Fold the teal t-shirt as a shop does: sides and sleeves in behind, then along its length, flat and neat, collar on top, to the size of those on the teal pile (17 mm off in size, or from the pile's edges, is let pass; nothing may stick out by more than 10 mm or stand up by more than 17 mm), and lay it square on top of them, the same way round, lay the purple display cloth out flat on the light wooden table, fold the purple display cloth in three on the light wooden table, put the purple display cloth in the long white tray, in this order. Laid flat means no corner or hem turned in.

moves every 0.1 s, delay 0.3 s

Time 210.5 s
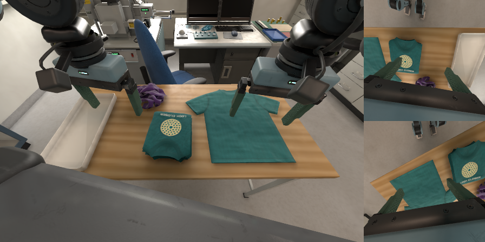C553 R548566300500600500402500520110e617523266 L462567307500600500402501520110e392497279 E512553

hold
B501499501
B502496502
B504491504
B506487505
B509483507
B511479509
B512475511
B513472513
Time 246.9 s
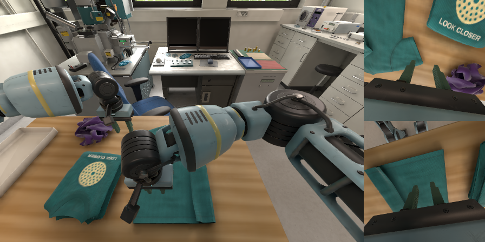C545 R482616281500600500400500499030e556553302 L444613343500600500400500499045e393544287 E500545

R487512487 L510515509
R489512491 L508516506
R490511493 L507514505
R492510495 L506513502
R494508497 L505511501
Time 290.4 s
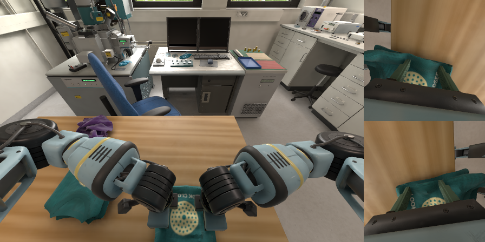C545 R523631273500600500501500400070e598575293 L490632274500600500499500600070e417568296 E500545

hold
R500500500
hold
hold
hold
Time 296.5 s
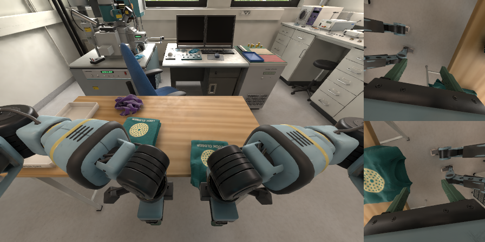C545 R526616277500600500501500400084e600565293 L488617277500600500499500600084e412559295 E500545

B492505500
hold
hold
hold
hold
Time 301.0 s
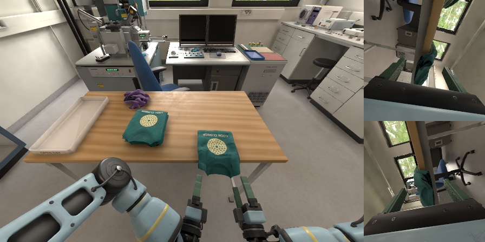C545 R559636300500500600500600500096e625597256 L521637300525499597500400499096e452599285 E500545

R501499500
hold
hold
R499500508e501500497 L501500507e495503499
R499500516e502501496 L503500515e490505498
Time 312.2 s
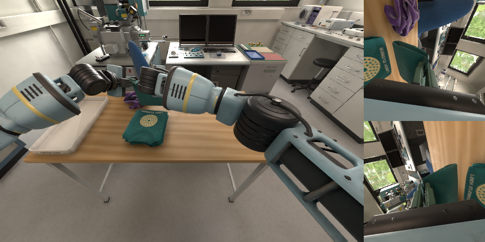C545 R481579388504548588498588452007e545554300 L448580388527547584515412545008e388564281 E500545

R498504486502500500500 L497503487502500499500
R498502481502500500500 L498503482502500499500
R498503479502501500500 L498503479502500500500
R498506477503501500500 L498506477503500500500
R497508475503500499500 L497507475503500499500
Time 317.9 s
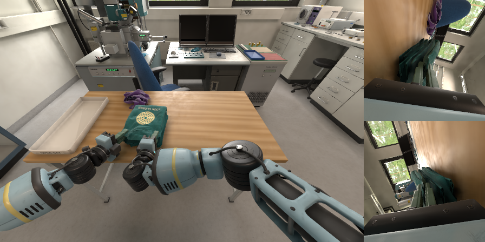C545 R474617347510521597498598479018e542582292 L441618348536521591508402519022e372592240 E500545

R499497486e499497501 L496497487
R498495480 L493495481
R497494476 L491494478
R497495474 L490495476
R497495475 L491495477
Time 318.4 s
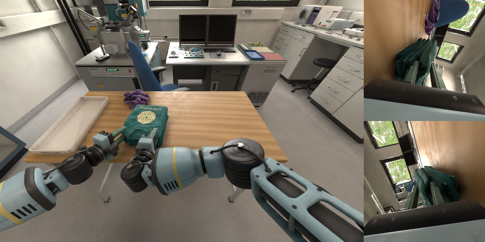C545 R474615343510521597498598479030e542581293 L440616345536521591508402519030e370589236 E500545

R497495478 L493495480
R499495483499500500500 L495495484
R505492492496499500500 L500492491496498501500
R513488500492499501500 L506488497492496503500
R519484504489498501500e526485514 L510484500489495504500
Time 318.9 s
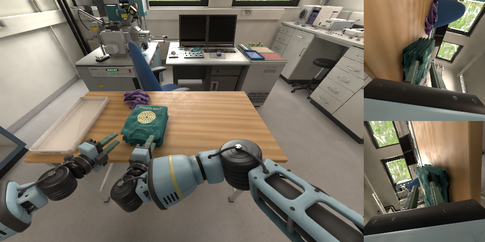C545 R472613330510521597498598479030e541583292 L435614333536521591508402520030e365582227 E500545

R521483504487497501500e529485514 L512483499487495504500
R519483503487497501500 L511484497487495504500
R516486503489498501500 L510487497489496504500
R509491502 L506493498494498502500
L502498500
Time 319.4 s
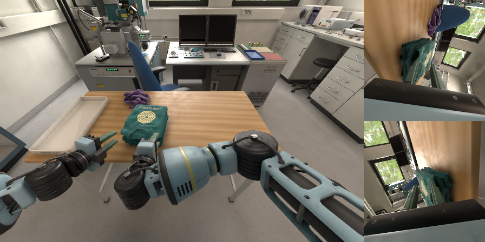C545 R480605330505538592498592462030e554577297 L439605331527538588511407536030e364575236 E500545

R499500500500500500500
hold
R501500500
R504499499498502502500 L500499499498498499500
R507498499496503503500 L500498498496495497503
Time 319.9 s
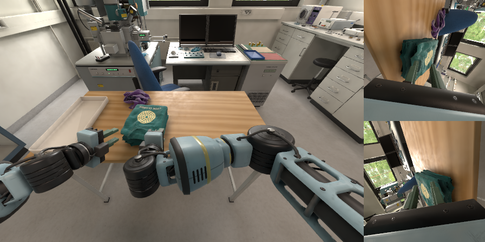C545 R483602331504545589498589455030e557575298 L441603331524545586512411544030e365575239 E500545

R509497499496504504500 L501496498494494496500
R511496498495505505503 L501496498494494496500
R511495497495506506500 L500496498494493496500e503499509
R512495497495506506500 L500496497493492495505
R513495498494506506500 L500495497493492495500
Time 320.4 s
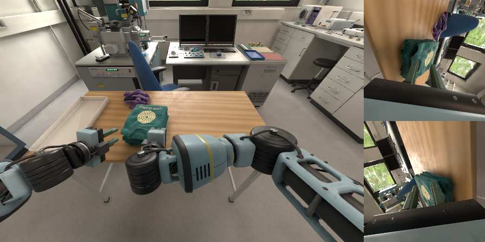C545 R486601330506550586491587451031e560577298 L441602330520550584505413550030e366576241 E500545

R514496497493506506503 L501495497492491495500
R515495497494507507500 L501495497492490495500
R516495496494508507500e511495502 L500495497492490494503
R516494496493508507500e513483506 L500495496492490494500
R516493496493508507503e515480507 L500495496491489494500
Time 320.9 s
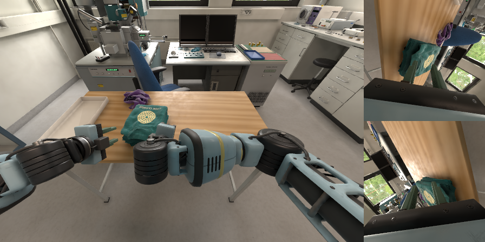C545 R493598329509560579476579443036e565579298 L441599329512559580489421560035e368578248 E500545

R517494496492509508500e516483505 L501495496491489494500
R519495496492510508500e517485503 L501495496491488494503
R519494495492510508500e517487502 L501494496491488494500
R519495495492510508504e518489501 L502495495490488494500
R520495495492510507500e518491500 L502496494490487494500
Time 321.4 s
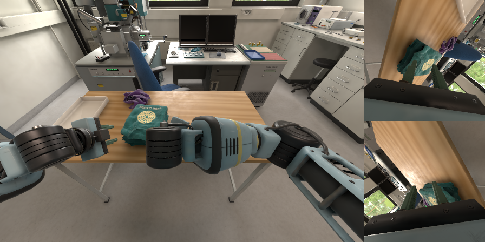C545 R502595327511572569457566439039e573570300 L441597326505570571468434568041e373580255 E500545

R520495495492510507500e518492499 L502495495491486494504
R520495494492511507500e519494498 L502495495491486494500e510496516
R520495494492511508504e520494497 L502495494491487494500e506489515
R521496494492511507500e521492496 L501495494491487494500e504486514
R521497494492511507500e522490496 L502496494490486494504e505487513
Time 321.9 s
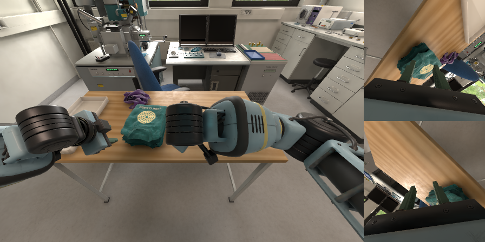C545 R513592324512582555437549440043e582566300 L442594324498582558445451567045e379580265 E500545

R521496494492512507500e522488495 L502495494491486494500e505486512
R521496494492512506503e523487494 L502497494491486495500e503486510
R520497493492511506500e522487494 L502497494491486495500e503486509
R520497493492511506500e523486493 L503496494491487495504e502485508
R520498494492512505500e523486492 L503497493492487495500e501486507
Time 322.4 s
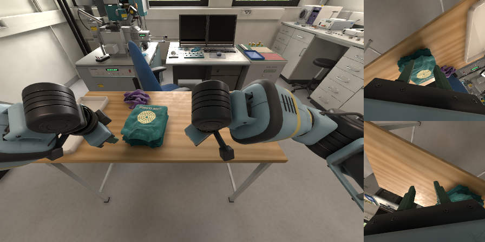C545 R524590321511591540420531449050e594560298 L443592320495591542424469557049e381573271 E500545

R520497494493512505504e522486491 L502497494492487496500e501486506
R519498494493511505500e522486489 L502497494492487496500e501486505
R519498494493510505500e521486489 L503497494493487496503e500486503
R518499494494510504500e520486488 L503498494493488496500e498487502
R517499494494510504503e518487489 L502498494493489497500e499487502
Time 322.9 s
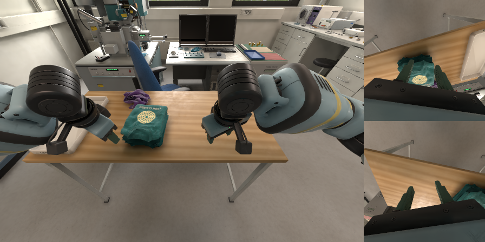C545 R535589317508597525408517465054e607553293 L444590317494596526410484540053e382565275 E500545

R516499494494510503500e516493489 L502498494494489497500e498487501
R516499494494510503500 L502498495494489497500e499487501
R515499495494509503500 L502499495494490497500e498486500
R514500495495508503500 L502499495495491498503e498487500
R513500495495507502500 L502498495495492498500e499489500
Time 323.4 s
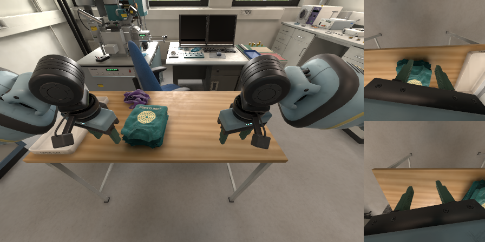C545 R544588314505599512402507481057e616548287 L446589314496599513402494520056e381558276 E500545

R512500495496507502503 L502498495495492498500e501492501
R511500496496507502500 L502499496496492498500e500493500
R509500497496506501500 L502500497497494498500e499494499
R505500498 L501500498498496499500
R502500499
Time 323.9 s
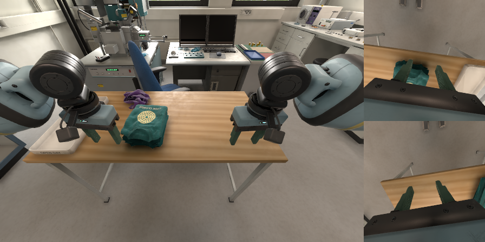C545 R552588312501600503400501495060e622549282 L447588311499600503400499504059e381553276 E500545

R500500500500500500500 L500500500
hold
R500500500
hold
hold
B503501500
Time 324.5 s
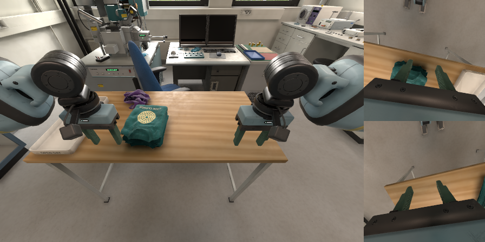C545 R553588311500600500400500499060e623549282 L447588311500600500400500499059e381552276 E500545

B509505500
B519511500
B529518499
B538523499
B545527499
B550531500
B554533500
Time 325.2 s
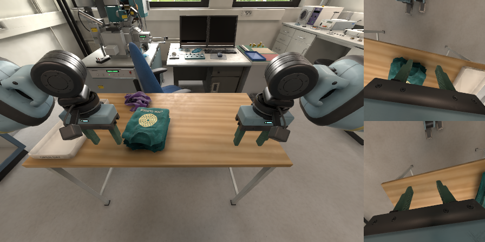C545 R553588311500600500400500499060e622550284 L447588311500600500400500499059e379552279 E500545

B556534499
B557534499
B555533499
B552532499
B547529499
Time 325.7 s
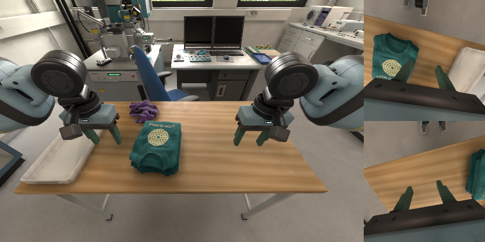C545 R553588311500600500400500499060e622549285 L447588311500600500400500499059e379552279 E500545

B540524500
B532519500
B523514500
B513508499
hold
